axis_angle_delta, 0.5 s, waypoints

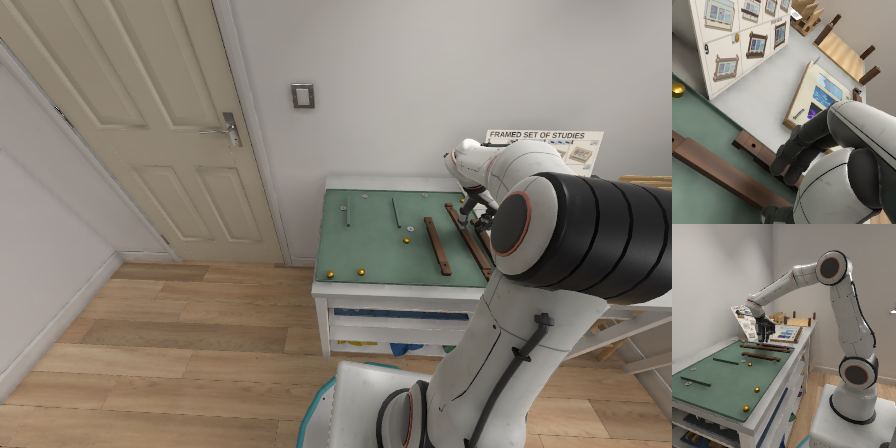R 614 -212 68, 0 0 -100, 18 -98 0, 36, tips 21 38 177, 34 95 178, 9 95 178, -14 57 94, -30 56 85. Base. Camera 22 168 609, 70 10 -71, 15 -99 0

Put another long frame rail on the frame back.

position: 0.0 -0.3 -4.1; rotation: 0.28 0.75 -0.60 0.1; gripper: 3.8; thumb: 0.0 -0.1 0.0; index: 0.0 0.1 0.0; middle: 0.0 0.1 0.0; ring: 0.0 0.0 0.1; little: 0.1 0.0 0.0
base: 0.0 0.0 0.0
